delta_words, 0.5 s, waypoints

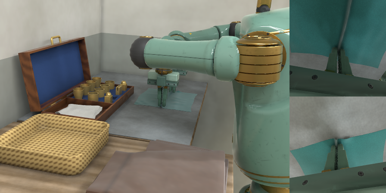R 142 398 1415, 0 100 0, 96 0 -27, 3. L 86 398 1219, 1 100 0, 97 -1 -26, 5. Base. Camera 411, 2 29 96, 100 -5 0

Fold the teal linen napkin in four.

R down 3 tipaway 0 close 3 L down 4 tipaway 0 close 5 B500500500
